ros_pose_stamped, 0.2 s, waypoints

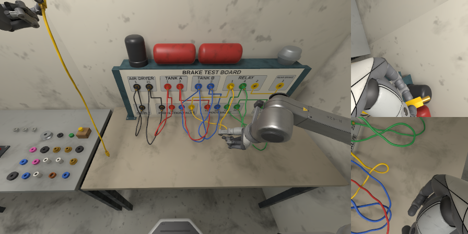R 465 -201 222, 44 70 -56, 0 -62 -78, 9, tips 17 33 122, 18 69 124, 7 47 80, -11 44 71. L 564 318 649, 65 -76 -9, -54 -54 65, 1, tips 18 -38 122, 19 -62 123, 7 -48 68, -11 -47 60. Base. Head -1 47. Camera 134 0 703, 68 -1 -73, -1 -100 0
right_pose: {position: {x: 0.4654, y: -0.2005, z: 0.2218}, orientation: {x: -0.878, y: 0.098, z: -0.201, w: 0.424}}
right_gripper: {position: 0.0092}
right_thumb: {thumb_x: 0.0168, thumb_y: 0.0326, thumb_z: 0.1217}
right_index: {index_x: 0.0179, index_y: 0.0689, index_z: 0.1239}
right_middle: {middle_x: 0.0071, middle_y: 0.0472, middle_z: 0.0799}
right_ring: {ring_x: -0.0107, ring_y: 0.0438, ring_z: 0.0708}
left_pose: {position: {x: 0.5636, y: 0.3182, z: 0.6493}, orientation: {x: 0.737, y: -0.059, z: 0.476, w: 0.476}}
left_gripper: {position: 0.0005}
left_thumb: {thumb_x: 0.0176, thumb_y: -0.0382, thumb_z: 0.1223}
left_index: {index_x: 0.0192, index_y: -0.0615, index_z: 0.1232}
left_middle: {middle_x: 0.0071, middle_y: -0.0484, middle_z: 0.0676}
left_ring: {ring_x: -0.0110, ring_y: -0.0471, ring_z: 0.0602}
base: {forward: 0.0000, left: 0.0000, turn_left: 0.000}
head: {pan: -0.011, tilt: 0.821}

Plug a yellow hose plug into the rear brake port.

right_pose: {position: {x: 0.4653, y: -0.2012, z: 0.2217}, orientation: {x: -0.877, y: 0.100, z: -0.201, w: 0.424}}
right_thumb: {thumb_x: 0.0171, thumb_y: 0.0326, thumb_z: 0.1217}
right_index: {index_x: 0.0176, index_y: 0.0688, index_z: 0.1239}
right_middle: {middle_x: 0.0070, middle_y: 0.0475, middle_z: 0.0792}
right_ring: {ring_x: -0.0107, ring_y: 0.0437, ring_z: 0.0706}
left_pose: {position: {x: 0.5636, y: 0.3180, z: 0.6494}, orientation: {x: 0.737, y: -0.059, z: 0.476, w: 0.476}}
left_gripper: {position: 0.0000}
left_thumb: {thumb_x: 0.0206, thumb_y: -0.0590, thumb_z: 0.1130}
left_index: {index_x: 0.0232, index_y: -0.0414, index_z: 0.1111}
left_ring: {ring_x: -0.0110, ring_y: -0.0472, ring_z: 0.0602}
base: {forward: 0.0000, left: 0.0003, turn_left: 0.000}
